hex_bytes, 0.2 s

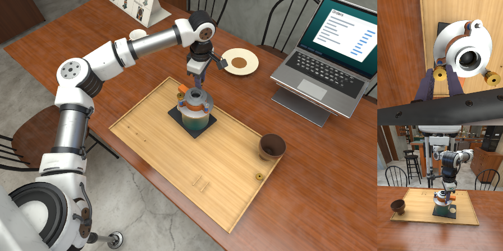R 29 606 544, 0 100 -1, -46 0 -89, 23. Base. Camera 1537, -2 86 51, 100 2 0

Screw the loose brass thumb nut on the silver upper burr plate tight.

8008008007FC802D93D6F800800800
